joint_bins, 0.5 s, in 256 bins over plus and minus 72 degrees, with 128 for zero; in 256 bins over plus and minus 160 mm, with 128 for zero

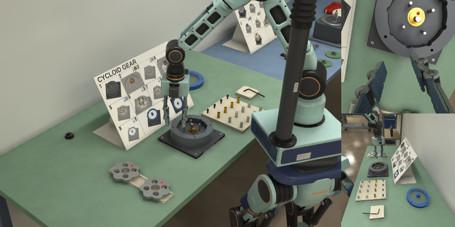R joints -57 27 12 111 -8 43 97, 210 414 107, 0 0 -100, -40 -92 0, 46. Torso joints 375. Base. Camera -1148 811 1064, 81 -22 -55, -27 -96 0

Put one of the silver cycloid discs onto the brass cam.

119 153 146 88 110 148 73 86 128 128 128 128
